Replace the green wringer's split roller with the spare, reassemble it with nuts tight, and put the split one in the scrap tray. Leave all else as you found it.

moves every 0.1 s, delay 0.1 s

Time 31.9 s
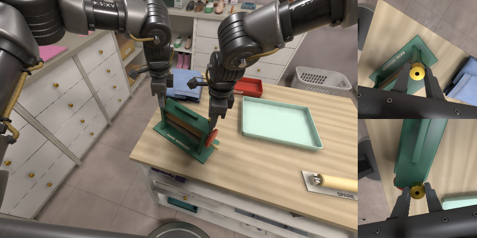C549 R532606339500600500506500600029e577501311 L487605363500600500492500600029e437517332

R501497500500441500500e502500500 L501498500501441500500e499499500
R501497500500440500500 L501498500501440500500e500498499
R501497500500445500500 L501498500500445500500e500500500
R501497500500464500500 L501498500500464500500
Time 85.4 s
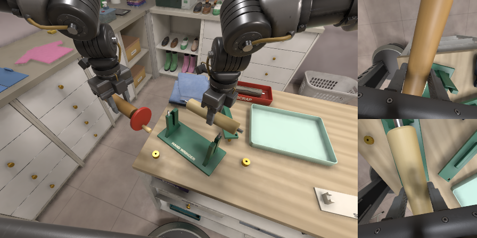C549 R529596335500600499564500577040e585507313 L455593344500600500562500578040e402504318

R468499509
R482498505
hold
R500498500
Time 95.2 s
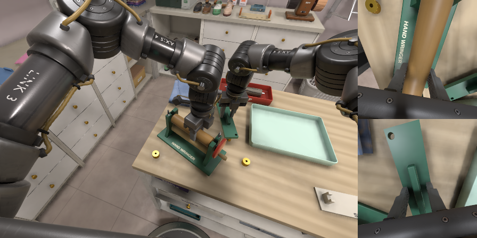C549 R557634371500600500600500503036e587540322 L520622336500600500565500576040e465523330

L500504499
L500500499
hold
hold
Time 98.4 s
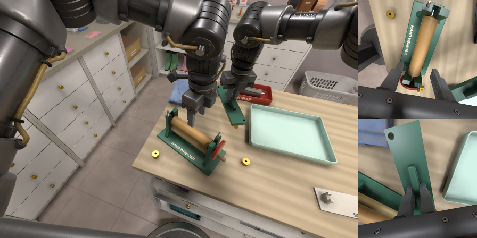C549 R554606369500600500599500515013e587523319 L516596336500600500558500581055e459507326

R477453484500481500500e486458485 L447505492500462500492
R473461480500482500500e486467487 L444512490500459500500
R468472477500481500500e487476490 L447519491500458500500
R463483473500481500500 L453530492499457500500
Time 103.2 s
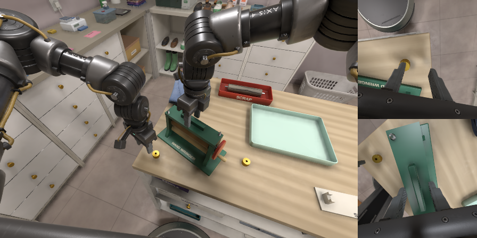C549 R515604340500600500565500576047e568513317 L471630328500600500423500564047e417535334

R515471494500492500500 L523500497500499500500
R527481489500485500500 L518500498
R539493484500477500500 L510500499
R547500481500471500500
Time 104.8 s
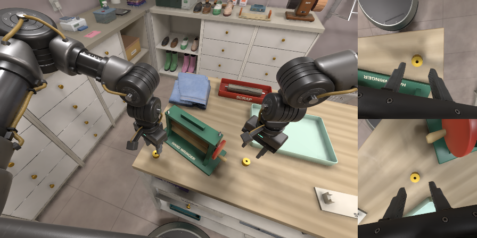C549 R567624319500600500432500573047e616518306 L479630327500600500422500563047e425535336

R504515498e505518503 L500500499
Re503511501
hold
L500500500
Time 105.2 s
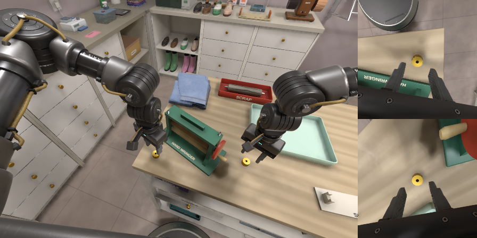C549 R569630319500600500428500569047e618526308 L479630327500600500422500563047e425535336

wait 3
R500500500
L500500500
hold
hold
R501507500 L501507500
R501515501 L502516500
R501526501 L501526501
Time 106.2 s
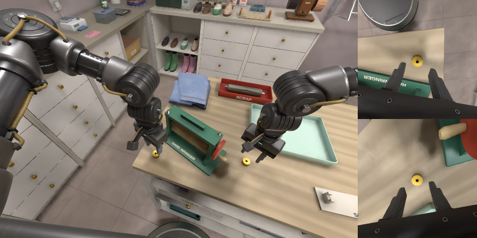C549 R569631319500600500428500569047e618527308 L479631327500600500423500563047e426536336

R500533501 L500532501
R500529500e502530505 L500528501e502519502
R500519500e505526501 L500519499
R501509499e505514499 L500509499
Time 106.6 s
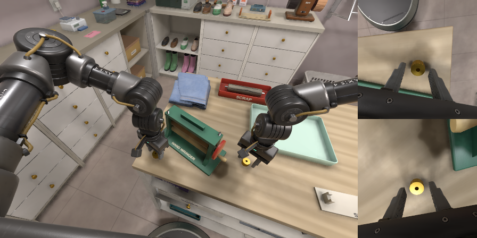C549 R569642319500600500428500569047e618537310 L480642327500600499422500563047e427545337

hold
hold
R499500500500500500472 L499500500501500500472
hold
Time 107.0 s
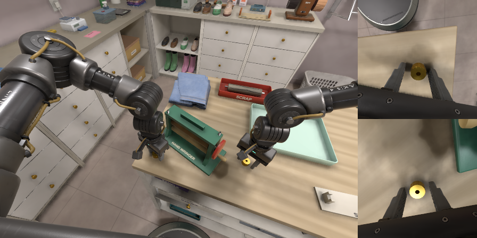C549 R569644319500600500428500569047e619540310 L480644327500600500422500563047e428546338

L500500500500500500500
hold
hold
hold
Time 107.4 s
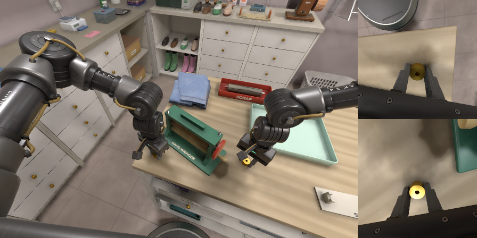C549 R569644319500600500428500569028e619540310 L480644327500600500422500563029e428546338

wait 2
R500492499 L500492499
R500484500 L500483500
R500471500 L500470500
R499460500 L500460500
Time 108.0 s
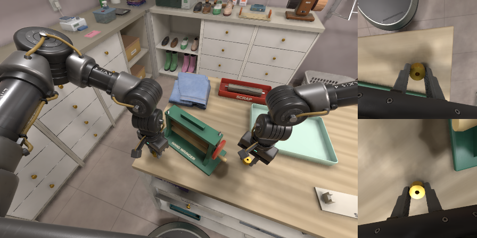C549 R569640319500600500428500569028e619538309 L480640327500600500422500563029e427544337

R498452500500498500500 L502452503
R496448500500496500500e499459489 L504448508e497458492
R492447502500494500500e494457490 L508447515e500456489
R485445504500492500500 L511448522e506450487
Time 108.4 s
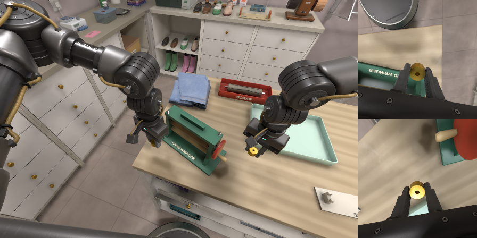C549 R568621319500600501426499567028e620525306 L481621329500600500422500563029e425530335

R477450506499491500500 L513451525e509455486
R469454508500491500500 L513453526e510463487
R465466509500492500500 L511464522e509477491
R463477510500493500500 L510477520e510486495
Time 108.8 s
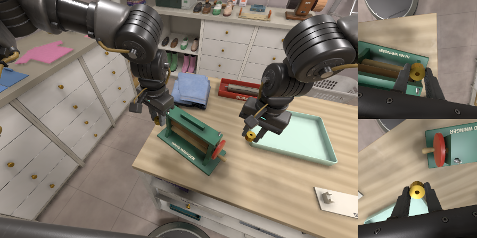C549 R558601322500600501418499557028e613509303 L486601339500600500422500563029e428513330

R460490512500493500500 L512491524e515497500
R458499512500494500500 L515500529e520503503
R466504510500496500500 L514504527500499500500e520505503
R477504507500498500500 L510503520
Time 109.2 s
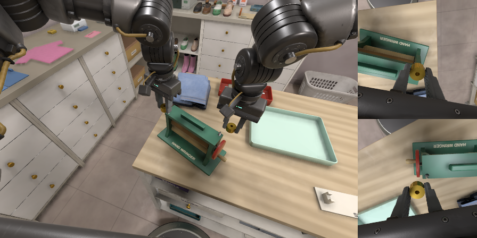C549 R542598326500600500413500550028e599505308 L491598349500600500422500563029e434510329

R489501503 L505501510
hold
R500499499
hold
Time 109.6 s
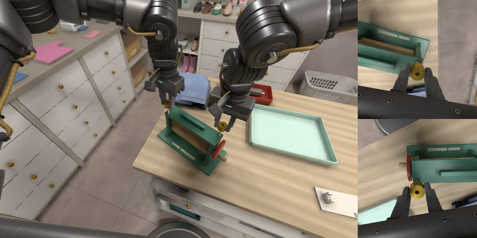C549 R538598328500600500413500549028e592505310 L493598353500600500422500563029e438511330

L500500501
hold
hold
R500505499 L500504499
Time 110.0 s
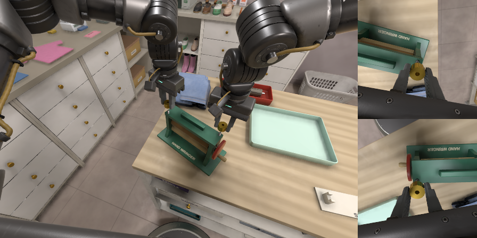C549 R538598328500600500413500549028e592505310 L493598353500600500422500563029e438511330

R500510499 L500509499500499500500
R500512500 L499512500500498500500
R500510500 L500512500500498500500
R500510500 L500510500500498500500
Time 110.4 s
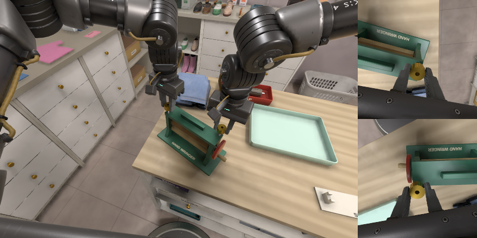C549 R538602328500600500413500549028e592507312 L493602353500600500421500561029e438513331

R500509499 L500509499500498500500
R500507499 L500507499
R500505499 L500505500
R500503499 L500502500
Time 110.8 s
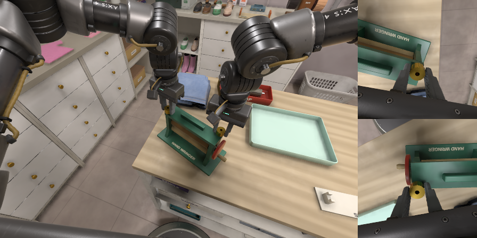C549 R538605328500600500413500549028e592510313 L493606353500600500420500559029e438516332

hold
hold
R500500499500523500500 L500500500500523500500
R500500499500546500500 L500500500500546500500e503490496
R499500499500558500500 L500500500500558500500
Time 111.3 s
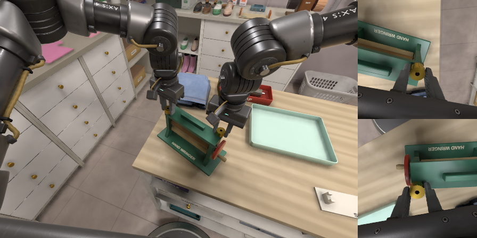C549 R538606328500600500418500557028e592511313 L493606353500600500426500568029e439516332

R499500499500559500500 L500500500500558500500
R499500500500560500500e501505502 L500500499500560500500e505488495
R499500500500560500507 L500500499500559500507
R499500500500561500500 L500500499500560500500
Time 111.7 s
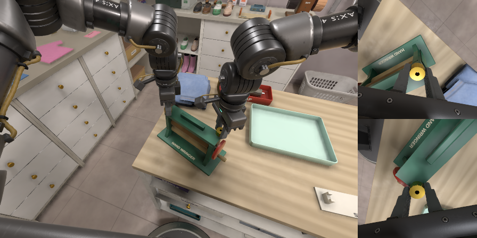C549 R538606328500600500485500599028e593514314 L493606353500600500498500600029e440511330

R499500500500560500500 L500500499500559500500e506489494
R499500501500560500500e498497499 L500500499500560500500
R499500501500560500500e496492498 L500500499500559500500
R499500501500561500500 L500500499499560500500e503496498
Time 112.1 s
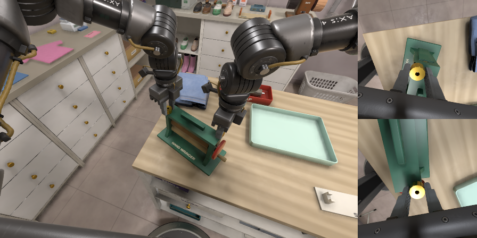C549 R538606327500600500563500578029e594515315 L493606353500600500573500568029e443507328

R500500502500560500500 L500500500499559500500
R500500502500560500500 L500500500500559500500e499502501
R500500502500560500500e500502501 L500500500500559500500
R500500502500560500500e497493498 L500500500500559500500e499502501
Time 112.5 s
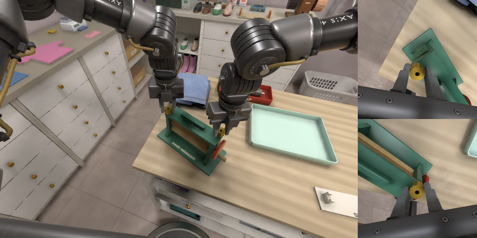C549 R538606327500600500600500494029e594516315 L493606353500600500598500481029e444505327

R501500502500560500500 L500500499500559500500
R501500502500560499500e500500500 L500500499500559500500e499502501
R501500502500560499500 L500500499500560500500
R501500501500561500500 L500500500500560500500e499502501
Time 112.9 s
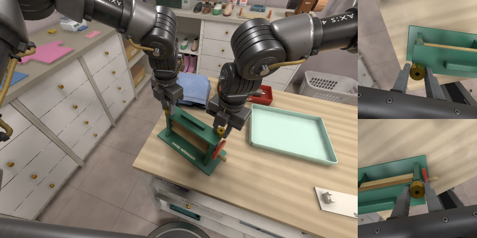C549 R537606327500600500571500430029e594515315 L493606353500600500561500421029e444505327

R502500501500560500500e499495498 L500500500500559501500
R502500501500561499500 L500500500500559500500e499502501
R502500501500560499500 L500500500500560500500e500502501
R502500500499560500500e501504501 L500500500500560501500e499503502
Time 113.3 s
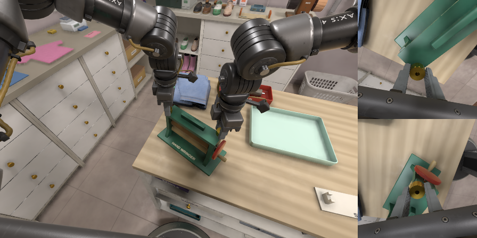C549 R537606328500600500485500401029e594515315 L493606353500600500472500404029e444505327

R502500500500557500500 L500500500500556500500
R502500500500537500500 L500500499500536500500
R502500499499516500500 L500500499500515500500
hold
